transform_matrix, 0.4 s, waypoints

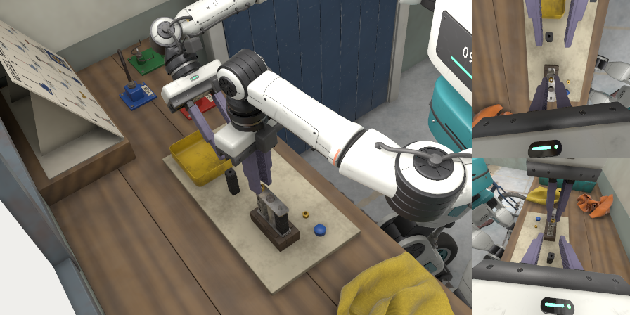R 552 -123 155, -24 75 -62, 95 30 0, 40. L 524 -32 137, 0 0 -100, -88 -48 0, 17. Camera 635 570 876, -8 -67 -73, -95 27 -14
right matrix: -0.188 0.953 -0.237 0.552 0.588 0.303 0.750 -0.123 0.786 0.002 -0.618 0.155; gripper: 0.040
left matrix: 0.476 -0.879 -0.001 0.524 -0.879 -0.476 -0.002 -0.032 0.002 0.002 -1.000 0.137; gripper: 0.017

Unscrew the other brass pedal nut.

right matrix: -0.188 0.953 -0.237 0.552 0.590 0.303 0.748 -0.122 0.785 0.001 -0.620 0.155
left matrix: -0.364 -0.931 -0.001 0.524 -0.931 0.364 -0.002 -0.032 0.003 0.000 -1.000 0.136
